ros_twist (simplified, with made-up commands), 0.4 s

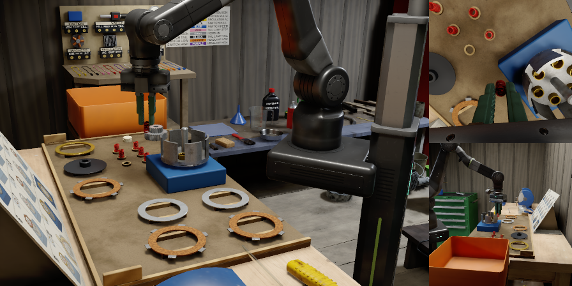R 387 404 1029, 0 0 -100, -94 -35 0, 14. Base. Camera -251 1359 1357, 41 -86 -32, -90 -43 2

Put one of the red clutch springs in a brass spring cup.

twist: {linear: {x: -0.207, y: 0.036, z: 0.027}, angular: {x: 0.00, y: -0.01, z: 0.00}}
gripper: {position: 0.012}
cmd_vel: {linear: {x: 0.000, y: 0.000}, angular: {z: 0.000}}
